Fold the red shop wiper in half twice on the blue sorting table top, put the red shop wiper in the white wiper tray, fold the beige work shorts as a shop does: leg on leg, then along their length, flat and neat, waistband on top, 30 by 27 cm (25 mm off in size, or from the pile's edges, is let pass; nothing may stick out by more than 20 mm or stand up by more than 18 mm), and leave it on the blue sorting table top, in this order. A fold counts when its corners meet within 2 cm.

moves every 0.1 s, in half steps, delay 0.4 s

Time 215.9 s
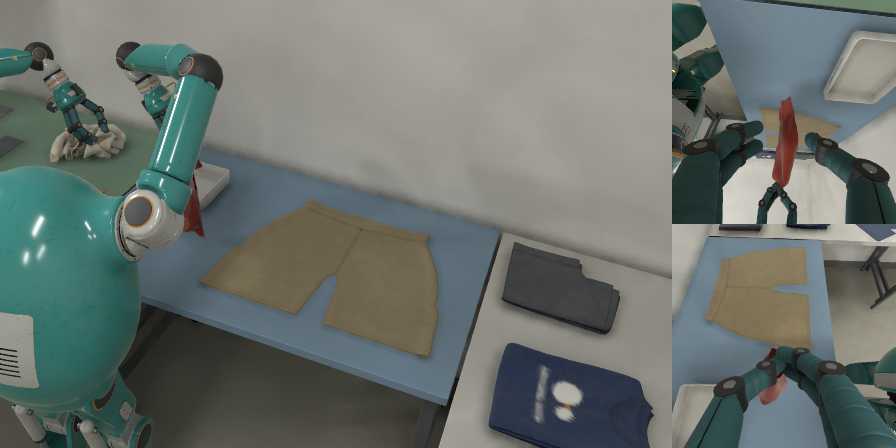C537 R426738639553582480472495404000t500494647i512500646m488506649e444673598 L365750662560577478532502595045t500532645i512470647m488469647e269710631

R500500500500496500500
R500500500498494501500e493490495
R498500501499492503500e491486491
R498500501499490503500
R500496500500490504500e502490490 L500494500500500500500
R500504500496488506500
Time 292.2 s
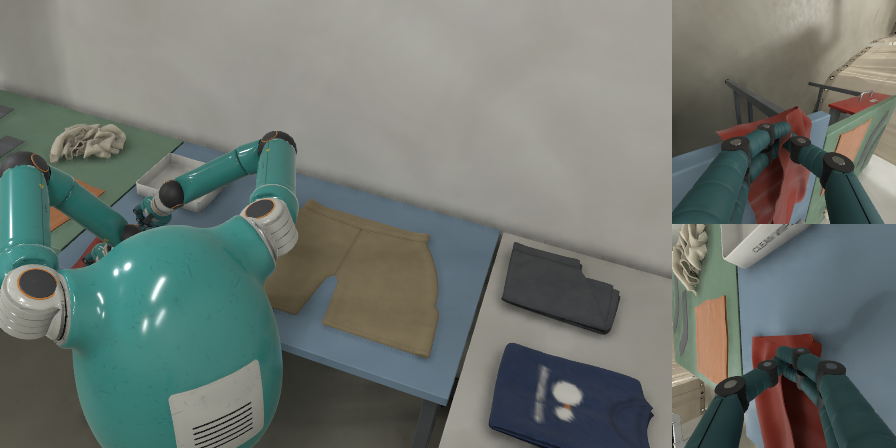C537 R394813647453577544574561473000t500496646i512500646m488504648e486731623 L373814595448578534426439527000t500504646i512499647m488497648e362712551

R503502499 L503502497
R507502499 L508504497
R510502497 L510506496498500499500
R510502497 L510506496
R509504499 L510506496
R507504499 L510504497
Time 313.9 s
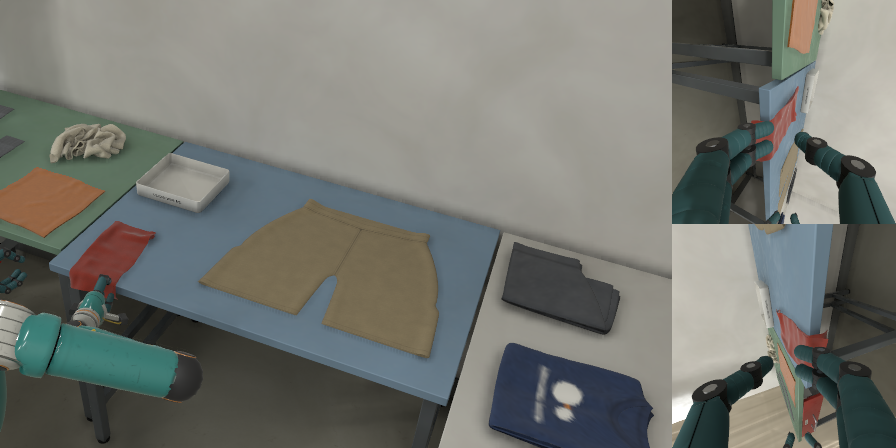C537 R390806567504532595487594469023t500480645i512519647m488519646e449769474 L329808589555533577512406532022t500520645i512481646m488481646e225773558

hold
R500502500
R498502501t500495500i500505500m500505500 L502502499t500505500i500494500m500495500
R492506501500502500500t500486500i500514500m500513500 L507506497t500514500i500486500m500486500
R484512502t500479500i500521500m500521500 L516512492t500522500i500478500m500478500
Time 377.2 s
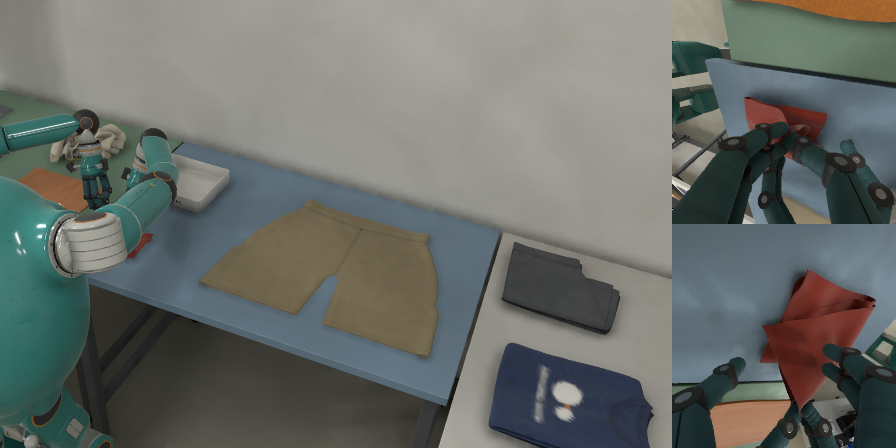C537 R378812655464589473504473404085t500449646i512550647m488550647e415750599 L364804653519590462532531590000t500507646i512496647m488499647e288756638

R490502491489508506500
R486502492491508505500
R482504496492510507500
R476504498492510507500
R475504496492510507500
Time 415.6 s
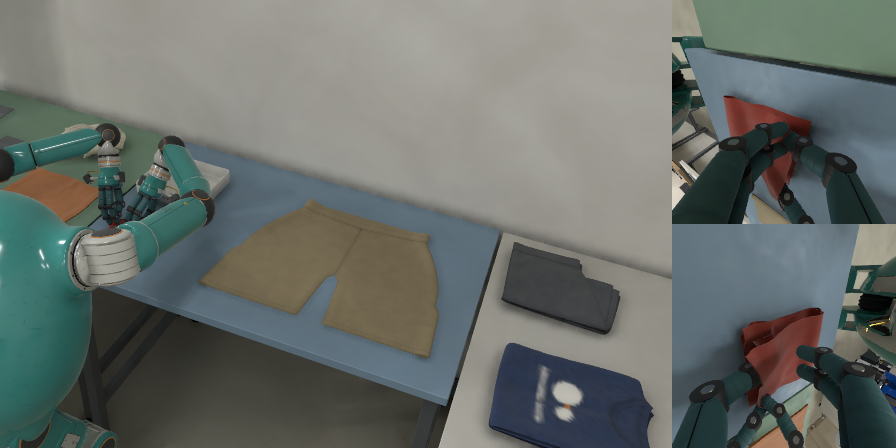C537 R389812645463580453475442422027t500478645i512521646m488521646e438764603 L370817657513584448530547583000t500507646i512496647m488499647e300773648

R503500503
R504502505
R503502507
R504502509
R507500512
R507500512
R507500512
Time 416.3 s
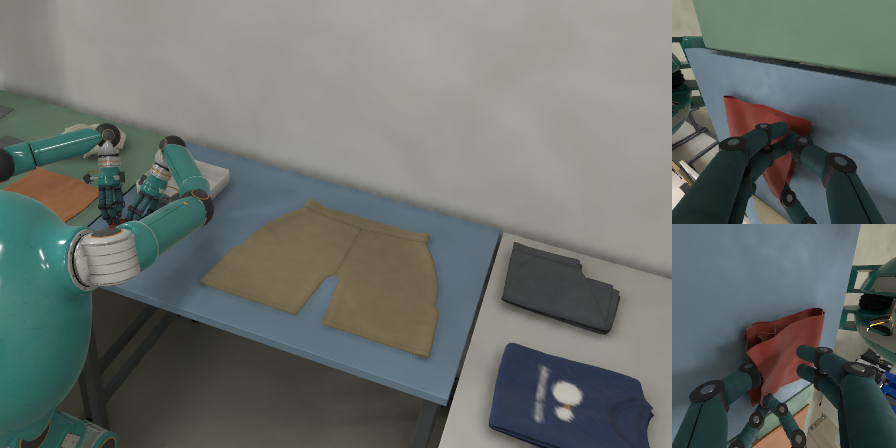C537 R390813646463580453475442422027t500478645i512521646m488521646e437764604 L370817657513584448530547583000t500507646i512496647m488499647e300773648

R507500512
R507500512
R507500512
R507498512
R505498513
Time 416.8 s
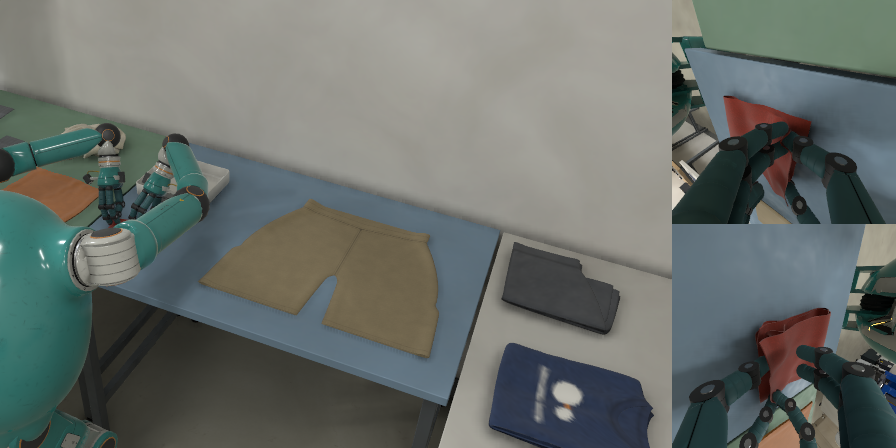C537 R391813649463580453475442422027t500478645i512521646m488521646e433763605 L370817657513584448530547583000t500507646i512496647m488499647e300773648

R504496511501500497500
R506492511
R504492509500500500500
R502494506
R501494504
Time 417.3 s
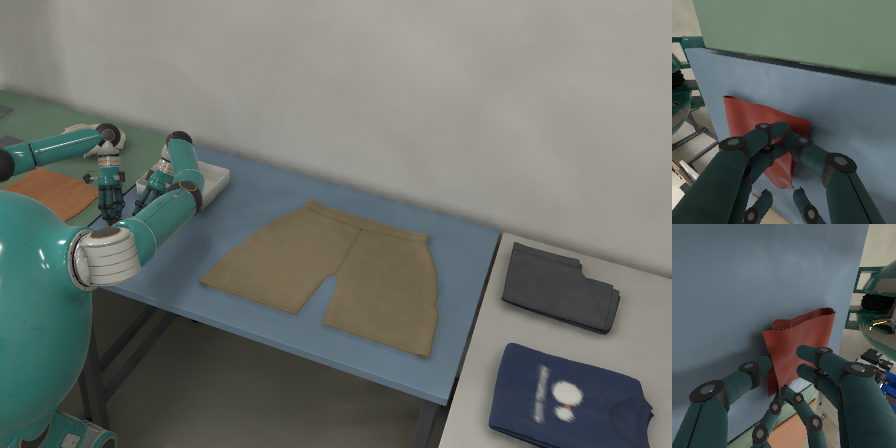C537 R393812653463580453475443422027t500478645i512521646m488521646e429761607 L370817657513584448530547583000t500507646i512496647m488499647e300773648

R501496504
hold
hold
R500500500
L500500496501500502500t500489494i500509495m500507495
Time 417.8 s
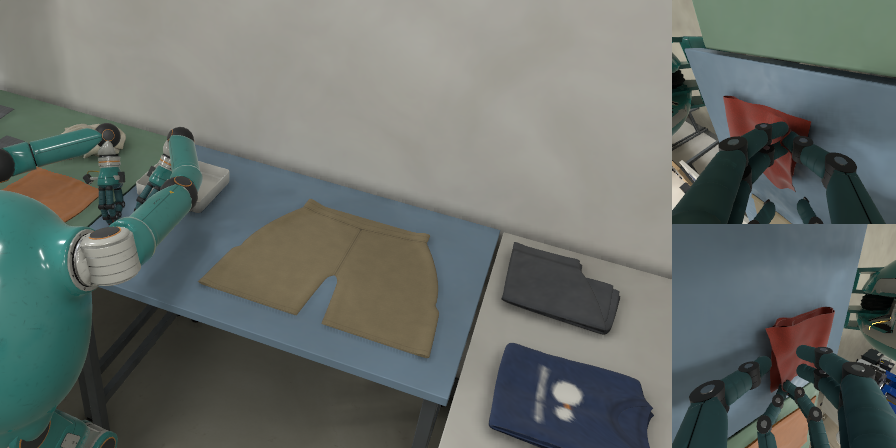C537 R394811655463580453475443422027t500478645i512521646m488521646e426759609 L370817657513584448530547583000t500507646i512496647m488499647e300773648

L499500492t500500497i500498498m500496498
L497498493t500511499i500487499m500484499
L497496497t500515500i500484500m500481500
L499496496500502500500t500516501i500484501m500481501
L498496494t500508501i500491501m500490501
L498496494t500502500m500496500
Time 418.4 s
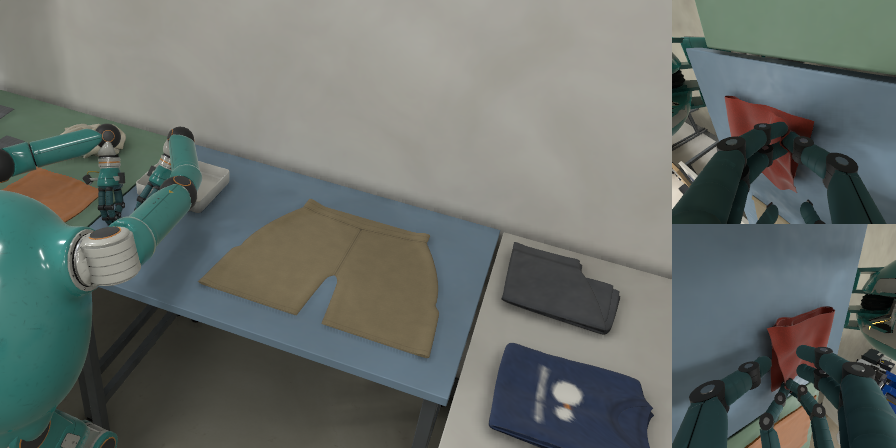C537 R394811655463580453475443422027t500478645i512521646m488521646e426759609 L370817656513585448529547583003t500511645i512491646m488492646e299774648

L499496496
L499496496m500501500
hold
hold
hold
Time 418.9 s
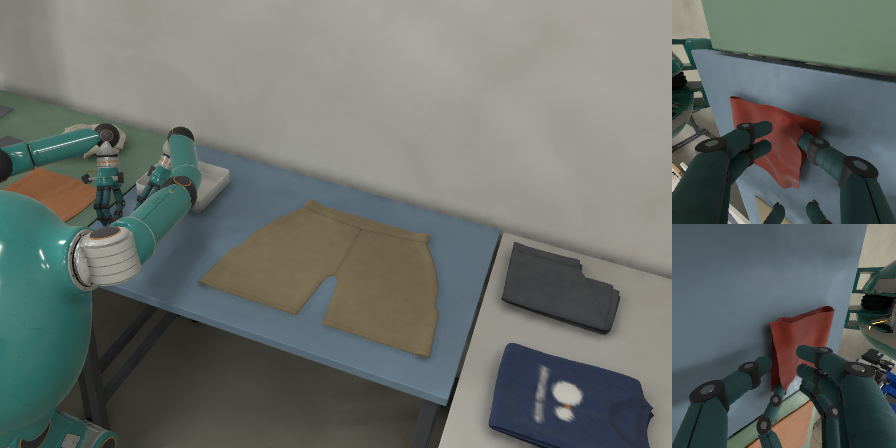C537 R394811655463580453475443422027t500478645i512521646m488521646e426759609 L370816655512585448530547583026t500522645i512479647m488479646e298774648

hold
L501500502
L502500506
L502500510
L502500512498500501500
L504500516
L506500517
L506498517
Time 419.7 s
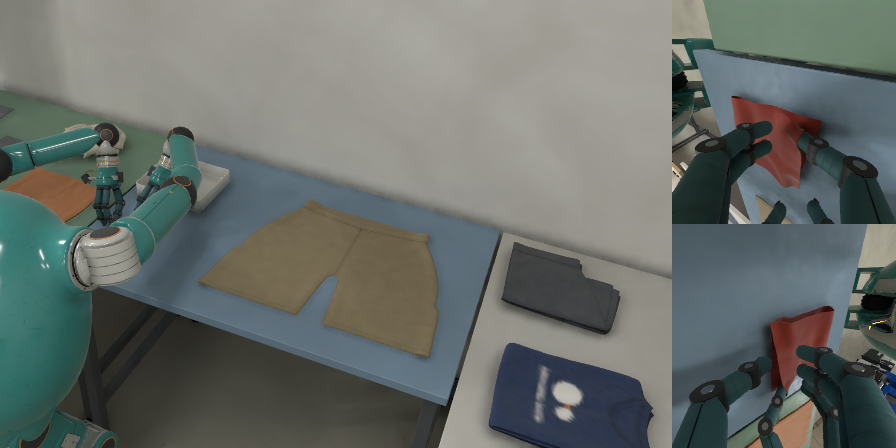C537 R394811655463580453475443422027t500478645i512521646m488521646e426759609 L370816656512585448530547583025t500522645i512479647m488480646e299773648

L504496518
L504496516502498499500
L505494513
L504490511502500499500
L502486510504500499500
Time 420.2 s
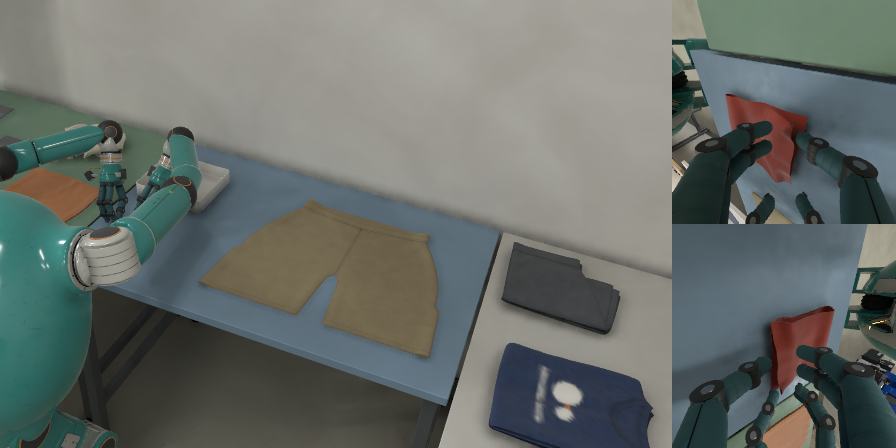C537 R394811655463580453475443422027t500478645i512521646m488521646e426759609 L371815660512584447530548583025t500522645i512479647m488480646e303771648

L500486506e496484506
L500486504502500499500
L499486503502500499500
L501490502502500499500
hold
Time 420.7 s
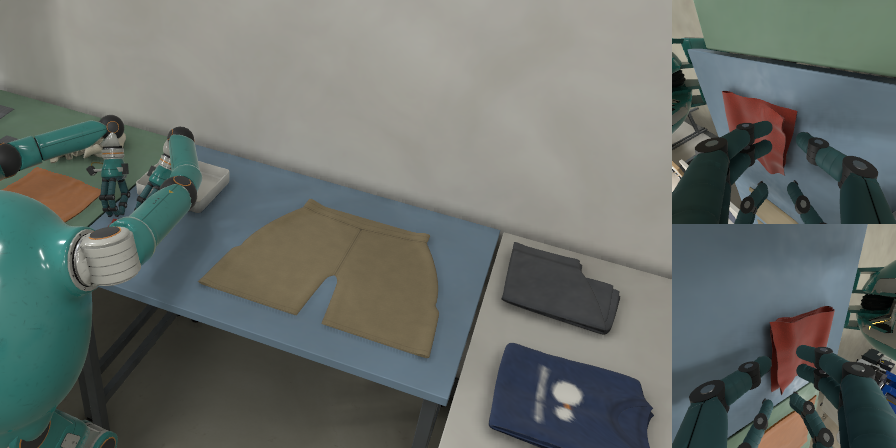C537 R394811655463580453475443422027t500478645i512521646m488521646e426759609 L372813663513585449530546584025t500522645i512479647m488480646e304768649

L500500500
hold
hold
R500500500504500499500 L499500498504500500500
R502500499509500495500 L501500497508500499500
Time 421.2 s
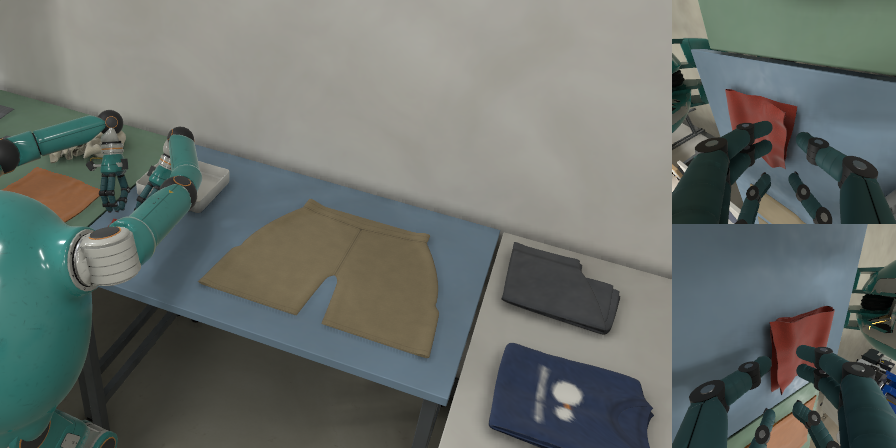C537 R394811655463580453475443422027t500478645i512521646m488521646e426759609 L372810664513586450530544585025t500522645i512479647m488480646e303767649

R503500497512498493500 L501500497511502500500
R502502495516498492500 L501500497515502501500
R504504494520498490500 L502502495519502499500
R505502496524498489500e550496479 L502504495522502500500
R504502494524498489500 L502504495523502500500
R502504495524498489500 L502504495523504500500
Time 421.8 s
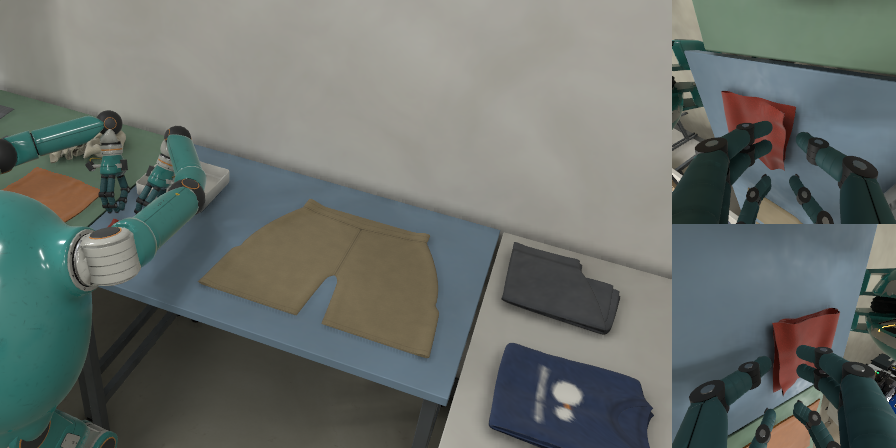C537 R395811654469587462473453416027t500478645i512521646m488521646e434760606 L372810663513591460531535588025t500522645i512479647m488480646e301767650

R502506495525500486500 L500506494522504500500
R500504496525500486500 L500506494522502500500
R500504494524498489500 L500506496523500500500
R500506494524498489500 L500506496523500500500
R500508494525500486500 L502508493523500500500
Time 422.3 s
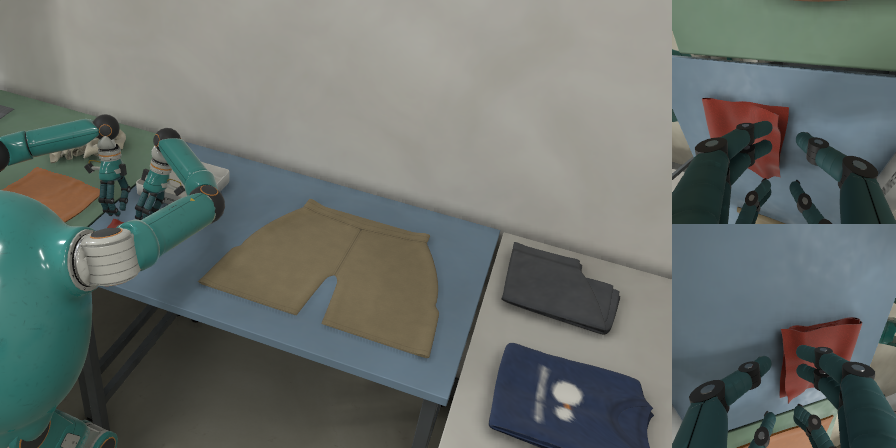C537 R396812653479596481470475408027t500478645i512521646m488521646e446759600 L373812663512597478533517593025t500522645i512479647m488480646e296767650

R500508494523500487500 L500510494522500500500
R500506496521500488500 L499508496520500501500
R499506496517500489500e511492494 L499508496517500500500
R499506496512500493500 L500506496513500500500
R499502498509500495500 L500504496508500499500
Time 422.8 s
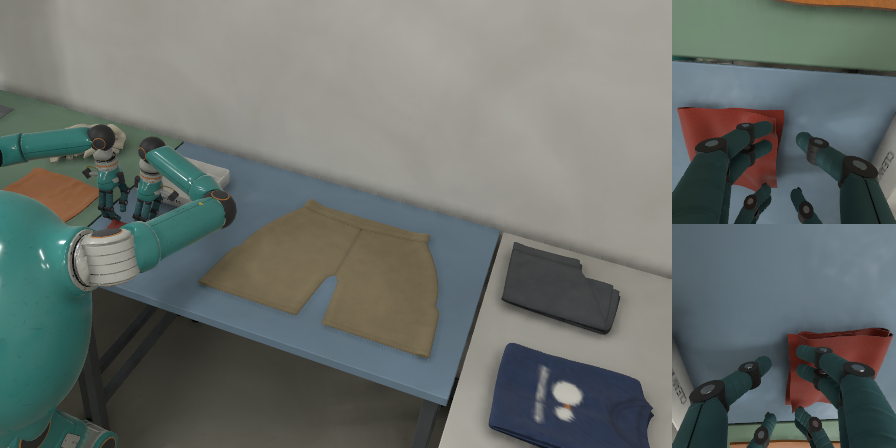C537 R396814652492600506470503405027t500478645i512521646m488521646e453759596 L373814662511599502533495594025t500522645i512479647m488480646e293767650

R499502498505500496500
hold
hold
hold
R500502500 L500502500
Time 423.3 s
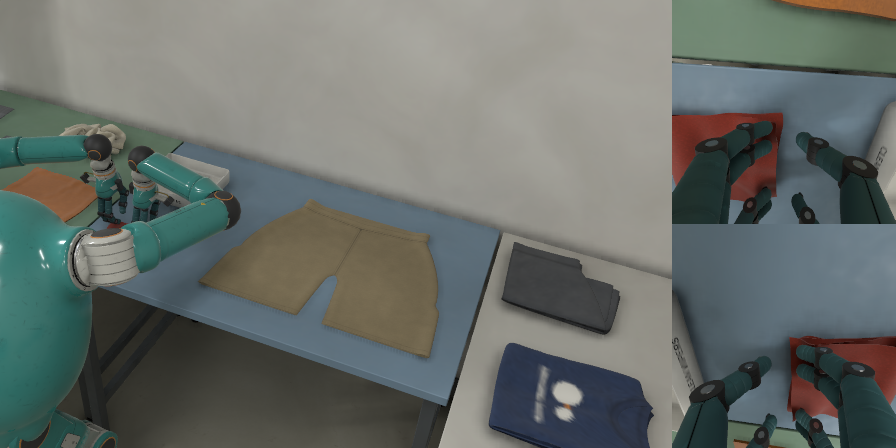C537 R396815651498599515470514406027t500478645i512521646m488521646e454758595 L373815661511599510533486593025t500522645i512479647m488480646e292768650

R501504502 L501504502
R501506502 L501506502
R500506500 L500504500
R500504500 L500504500
R498504501 L500504500
R498506501 L500504500
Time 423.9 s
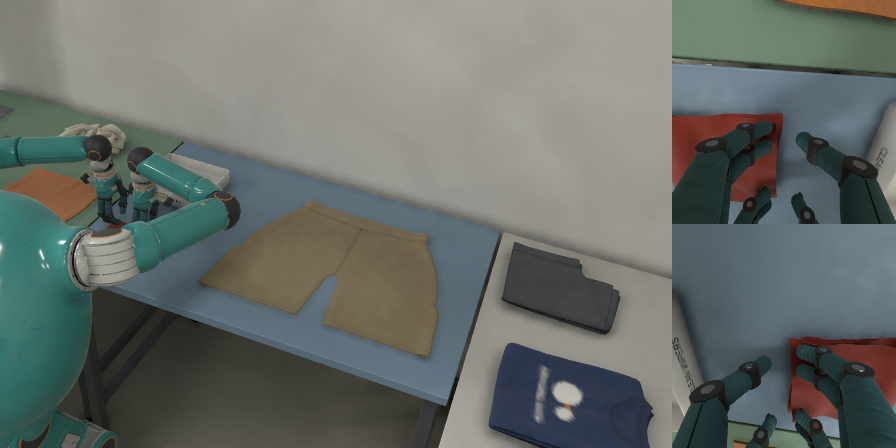C537 R396816652498599515470514406027t500478645i512521646m488521646e454758595 L373816661511599510533486593025t500522645i512479647m488480646e292768650

R500506500 L502504499
R501504502 L502504499
R501504502 L500504500
R500506500 L501506502
R500506500
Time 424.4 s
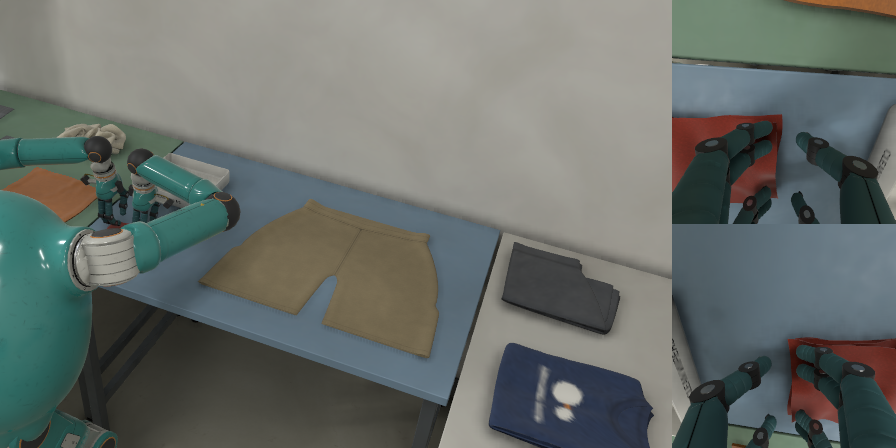C537 R396817652498599515470514406027t500478645i512521646m488521646e454759595 L373817661511599510533486593025t500522645i512479647m488480646e292768649

R500504500 L500504500
R500504500 L500504500
R500506500 L500504500
R501506502 L501504502
R501504502 L501504502
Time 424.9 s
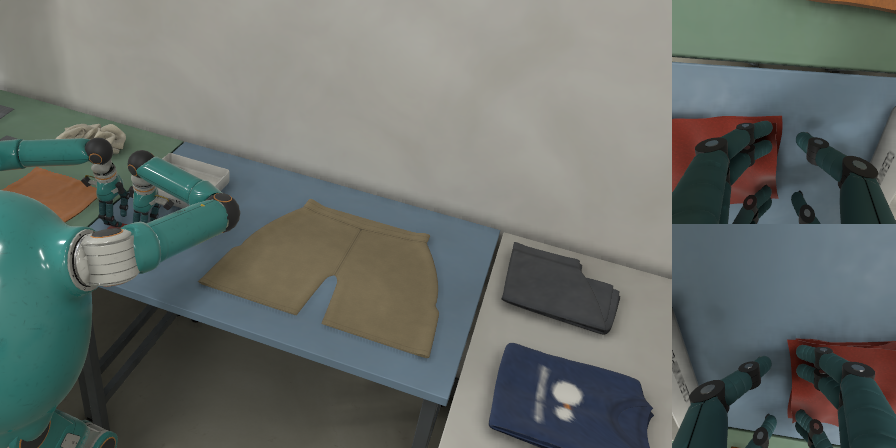C537 R396819652498599515470514406027t500478645i512521646m488521646e454760595 L373818661511599510533487593025t500522645i512479647m488480646e292769649

R500504500 L500504500
R500504500 L500504500i500500499
Ri500500501
hold
Lm500499500
Rm500500501 L500502500503500501500t500505500i500495500m500494500
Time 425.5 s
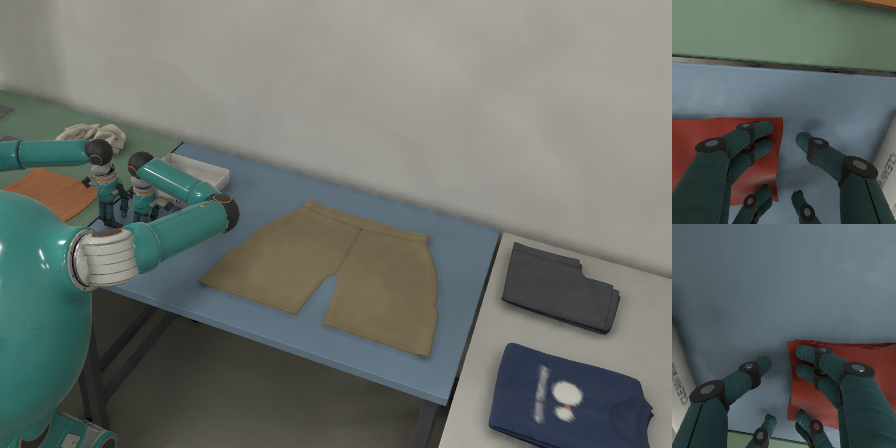C537 R396820652498599515470514406026t500478645i512520646m488521646e454760595 L373819661511599510533487593025t500522645i512480646m488480646e292769649

R501504502i500501501 L500496500t500508500i500489500m500488500
L501490502i500488501m500487501
Ri500502501 L501482502502500499500t500505500m500489501
L500478500504500499500i500498500m500497500
L499474498504500499500i500502500m500502500
L499474496504502499500
Ri500503501 L499478492506502498500m500503500
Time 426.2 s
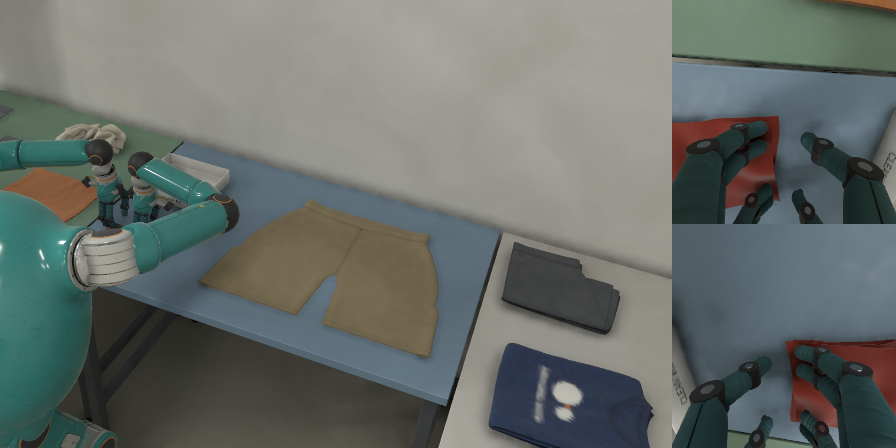C537 R396820652498599515470514406026t500478645i512520646m488521647e454760595 L373818661511599511533486593042t500529645i512470646m488470647e292768649

L497484486507502497500
L496486478510500498500
Rm500501499 L497490469510500498500
Ri500503501 L498492460509502496500
L498492454509502496500
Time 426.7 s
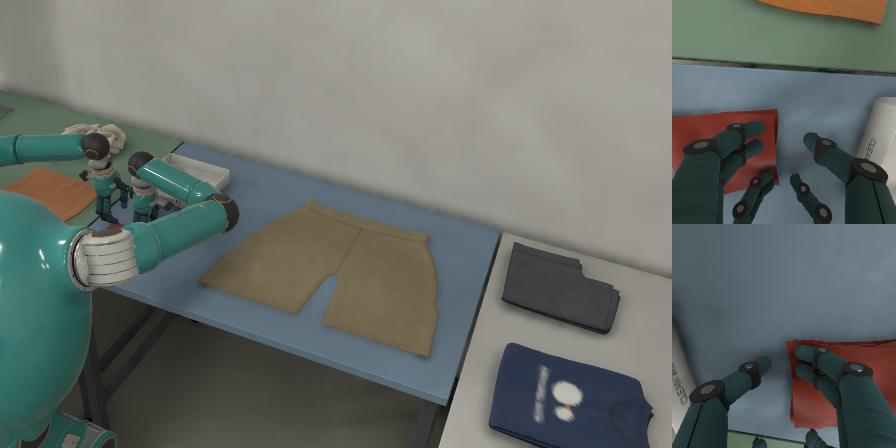C537 R396820652498599515470514406026t500478645i512520646m488521647e454760595 L373811660513598516534481592043t500530645i512471646m488470647e291766650

L497494452510502498500
L497496452510502498500
Ri500503501m500500501 L498498456509502496500
L499500458510502498500
Ri500504501 L499504458508500499500e522494502
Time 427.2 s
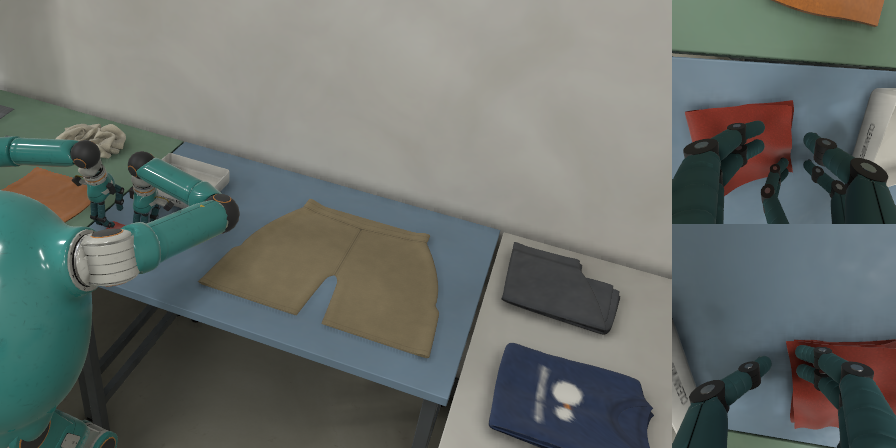C537 R396820652498599515470514406027t500478645i512520646m488521646e454760595 L372808650516595525534471589042t500530645i512471646m488471647e291766650

L500506455508500499500e526480505
L498508456511500500500e529476504
Ri500504502 L499510458511500500500e535478502
L499512462508500499500e535478502
R500506500 L499514468508500499500e533480503
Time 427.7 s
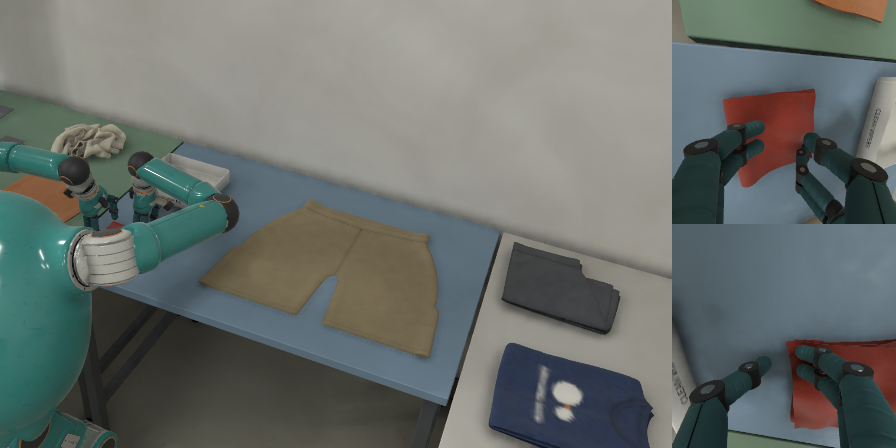C537 R396820652498599515470514406027t500478645i512521646m488521647e454761595 L372809636518592535535461585042t500530645i512471646m488471647e296765650

R500506500 L499516479506500500500e528486500
L499518485503500501500e519492499
R500504500 L498520490e512494498
Rm500500499 L498520494500500500500e506496500
L499518498e504500499
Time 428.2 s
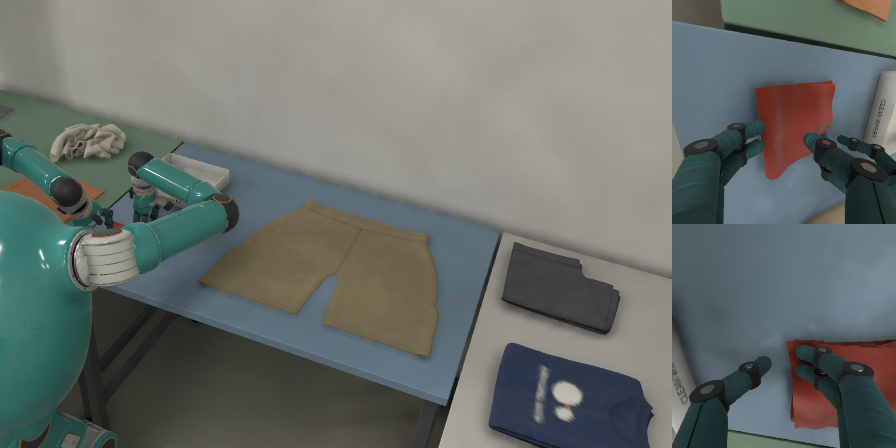C537 R396820652498599515470514406027t500478645i512521647m488521647e453761595 L372812627518588543534453581042t500530645i512471646m488471647e305760651

L499514498e501506497
hold
Rm500500501
hold
hold
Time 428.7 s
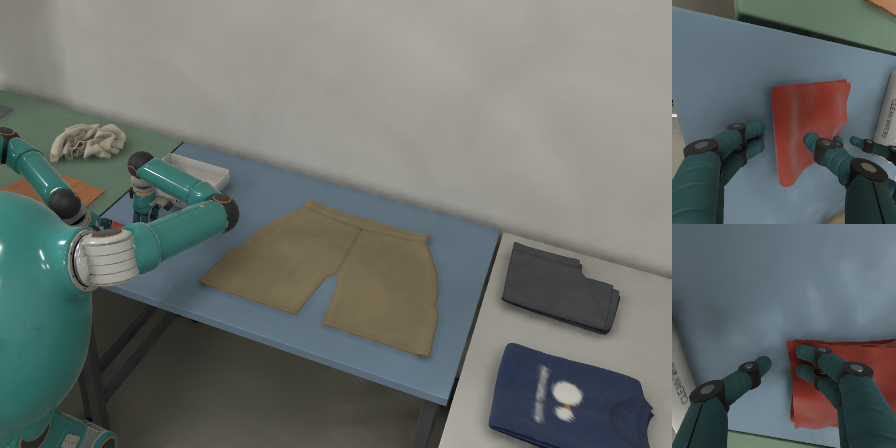C537 R396819652498599515470514406027t500478645i512521647m488521646e453760595 L371817625518588544534452581042t500530645i512471646m488471647e307760651

Ri500504501
L501502502
hold
L500502500
L500502500
L500502500
L501502502
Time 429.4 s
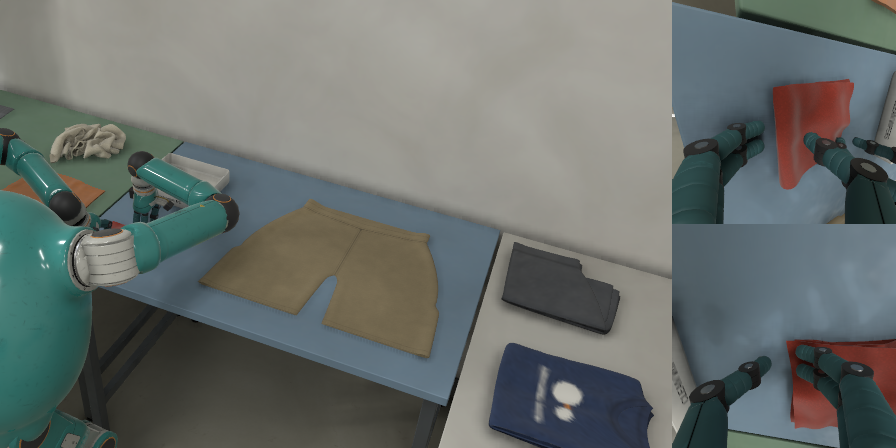C537 R396820652498599515470514406027t500478645i512521647m488521647e453760595 L371818625518588544534453581042t500530645i512471646m488471647e306760651

L502502506
L503502507
L504502509
R500506500m500500499 L504502511
L505500513m500499500
L505502513
Rm500501500 L506502511
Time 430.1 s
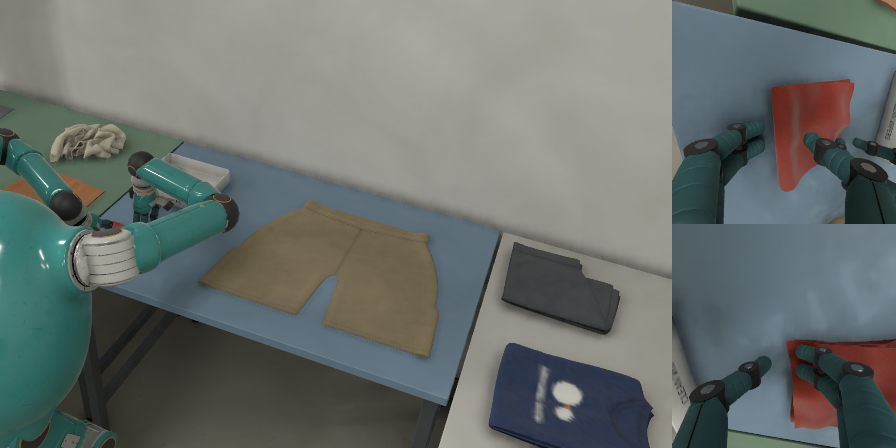C537 R396820652498599515470514406027t500478645i512521647m488521647e453760595 L372818626518588544534453581042t500530645i512471646m488472646e306760651

L506502511
L504500511
Ri500505501 L504502511
L504502511
L504502511m500498501
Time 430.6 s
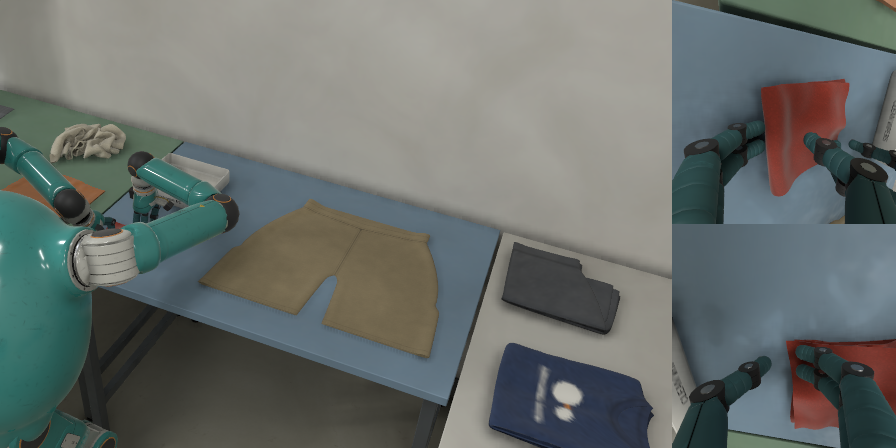C537 R396820652498599515470514406026t500478645i512521646m488521646e453760595 L373818629518588544534453581042t500530645i512472646m488472646e305759651

L505500513i500499501
L504500509
Ri500504502 L502502506i500499500
hold
hold
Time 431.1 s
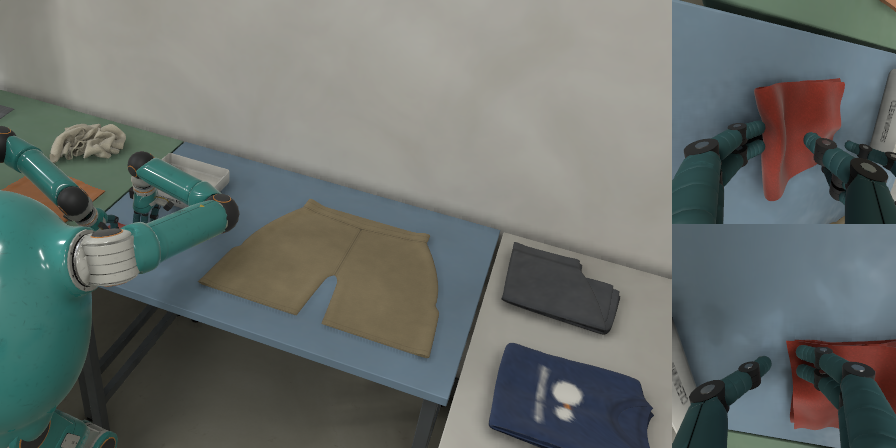C537 R396820652498599515470514406027t500478645i512521646m488521646e453760595 L374818632518588544534453581042t500530645i512472646m488472646e304758651

hold
L500504500494500502500t500498500i500502500m500502500
Ri500505502 L498504501489498504500t500495500i500505500m500505500
L499506503488498507500m500505500
L501506502486500507500t500495500i500505500m500505500
L502504499483500506500t500495500i500504500m500505500
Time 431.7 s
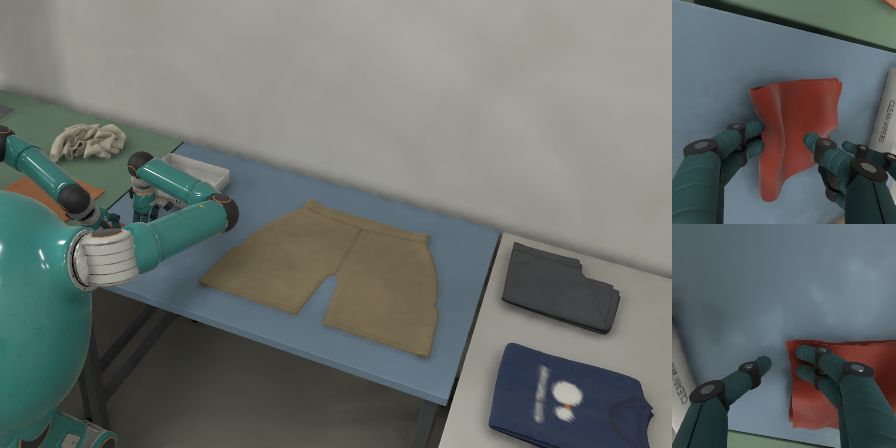C537 R396820652498599515470514406027t500478645i512521646m488521646e453760595 L375818633518588543535453581042t500530645i512471646m488471647e304758651

L502504499483500506500t500495500i500504500m500504500
L500504500481500507500t500498500i500501500m500502500
L500504500481500507500t500494498i500505499m500505499
L500504500485500506500t500490497i500508498m500508498
L498504501489500504500t500489496i500509497m500509497
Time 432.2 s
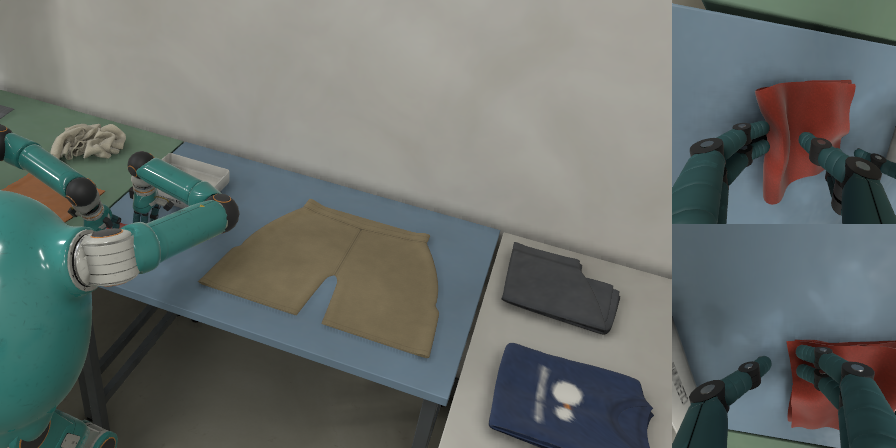C537 R396820652498599515470514406027t500478645i512521647m488521646e453760595 L374819633511595529536469588027t500522645i512478646m488479646e302758651

L498502501493500503500t500503502i500499501m500498501
L500502500495500504500
Lt500508503
hold
Li500498501m500497501
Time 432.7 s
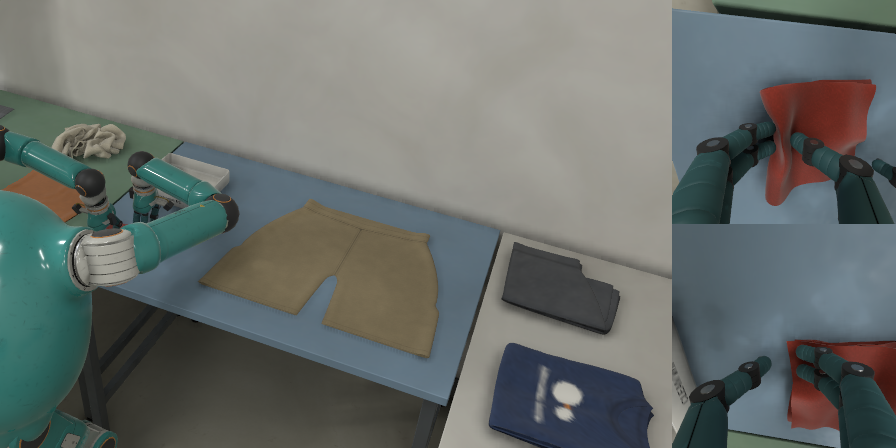C537 R396820652498599515470514406027t500478645i512521647m488521646e453760595 L374820632507598517537482591010t500513642i512486644m488487644e301758652

hold
Li500497501m500496501
hold
Lt500495500i500503501m500502501
L501504502503500497500i500504501m500504501
L501504504507502495500t500495500i500505500m500504500
L502504506509502495500t500495500i500506500m500505500
L503504507509500496500t500495500i500505500m500505500
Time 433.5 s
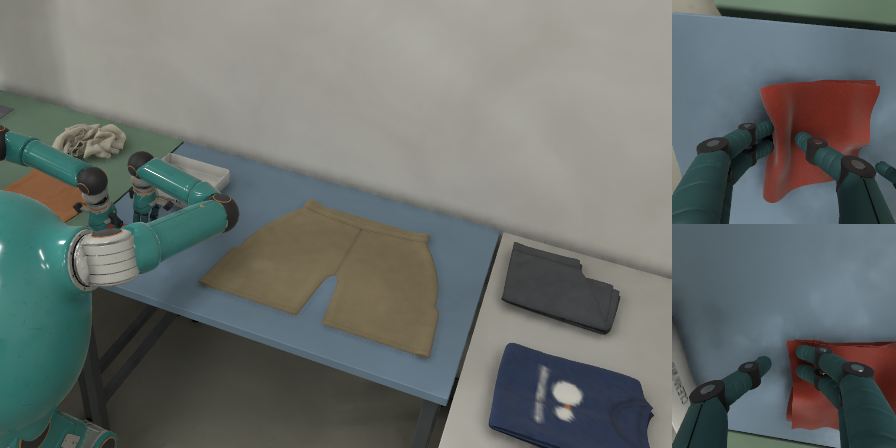C537 R396820652498599515470514406027t500478645i512521647m488521646e453760595 L374820632506599515538484591021t500520646i512482646m488482646e302758651

L503504507511498496500t500495500i500505500
L502504506511500496500t500494500i500505500m500504500
L501504504509500496500t500494500i500505500m500505500
L501504504509500496500t500494499i500505500
Lt500498499i500506500m500505500
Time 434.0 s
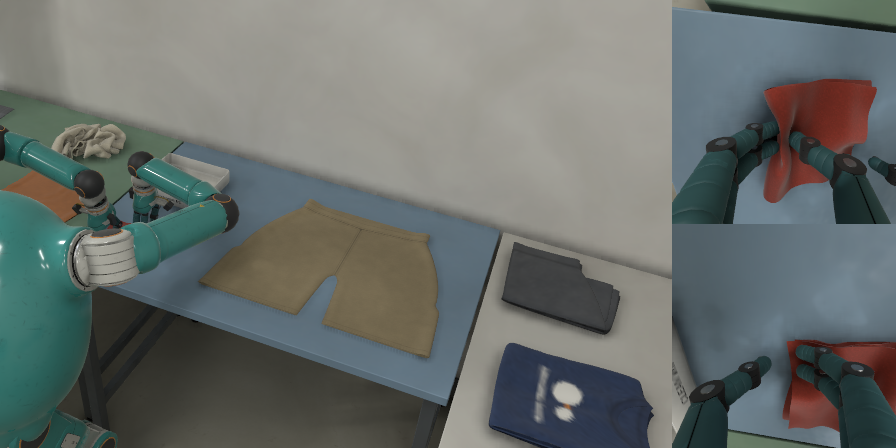C537 R396820652498599515470514406027t500478645i512521647m488521646e453760595 L375820633510597523537475589006t500513646i512490647m488489646e301758651

L500504504i500506500m500506500
Li500507499
Li500506499m500507499
Lt500495498i500504498m500503498
Lt500489496i500508497m500507497
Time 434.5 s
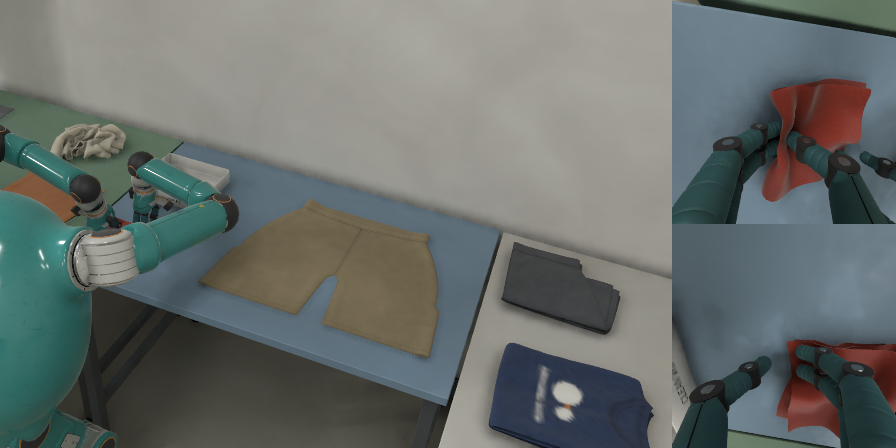C537 R396820652498599515470514406027t500478645i512521647m488521646e453760595 L375820634512595528537469588002t500512647i512494648m488493647e302758651

Ri500505502 Lt500484493i500511494m500510495
Lt500483492i500512494m500512495
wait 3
R502502499
R502498499
R504494499501500502500
R504488499
R506484500501500502500i500501500 L501500504500498500500
